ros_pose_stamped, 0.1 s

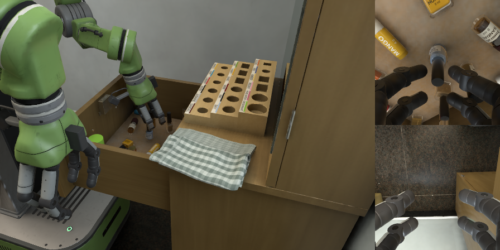R 451 -363 207, 0 0 -100, 0 100 0, 50, tips 18 -33 147, 18 33 147, -18 33 147, -18 -33 147. L 407 58 64, 19 18 -96, -70 71 -1, 23, tips 18 19 146, 18 -20 146, -18 -19 146, -18 19 146. Base. Camera 725 -613 564, -24 78 -57, 95 30 1
right_pose: {position: {x: 0.4512, y: -0.3625, z: 0.2070}, orientation: {x: 0.000, y: -1.000, z: 0.000, w: 0.001}}
right_gripper: {position: 0.0499}
right_thumb: {thumb_x: 0.0184, thumb_y: -0.0332, thumb_z: 0.1466}
right_index: {index_x: 0.0184, index_y: 0.0327, index_z: 0.1468}
right_middle: {middle_x: -0.0184, middle_y: 0.0327, middle_z: 0.1468}
right_ring: {ring_x: -0.0184, ring_y: -0.0327, ring_z: 0.1468}
left_pose: {position: {x: 0.4067, y: 0.0577, z: 0.0643}, orientation: {x: -0.378, y: 0.916, z: 0.047, w: 0.124}}
left_gripper: {position: 0.0231}
left_thumb: {thumb_x: 0.0184, thumb_y: 0.0194, thumb_z: 0.1461}
left_index: {index_x: 0.0184, index_y: -0.0198, index_z: 0.1462}
left_middle: {middle_x: -0.0184, middle_y: -0.0195, middle_z: 0.1464}
left_ring: {ring_x: -0.0184, ring_y: 0.0194, ring_z: 0.1462}
base: {forward: 0.0000, left: 0.0000, turn_left: 0.000}

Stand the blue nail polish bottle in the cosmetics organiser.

right_pose: {position: {x: 0.4513, y: -0.3625, z: 0.2070}, orientation: {x: 0.000, y: -1.000, z: 0.000, w: 0.002}}
right_gripper: {position: 0.0503}
right_thumb: {thumb_x: 0.0184, thumb_y: -0.0339, thumb_z: 0.1462}
right_index: {index_x: 0.0184, index_y: 0.0331, index_z: 0.1469}
right_middle: {middle_x: -0.0184, middle_y: 0.0331, middle_z: 0.1469}
right_ring: {ring_x: -0.0184, ring_y: -0.0330, ring_z: 0.1469}
left_pose: {position: {x: 0.4068, y: 0.0576, z: 0.0643}, orientation: {x: -0.378, y: 0.916, z: 0.047, w: 0.124}}
left_gripper: {position: 0.0168}
left_thumb: {thumb_x: 0.0184, thumb_y: 0.0154, thumb_z: 0.1461}
left_index: {index_x: 0.0184, index_y: -0.0158, index_z: 0.1462}
left_middle: {middle_x: -0.0184, middle_y: -0.0145, middle_z: 0.1464}
left_ring: {ring_x: -0.0184, ring_y: 0.0154, ring_z: 0.1462}
base: {forward: -0.0001, left: 0.0001, turn_left: 0.000}
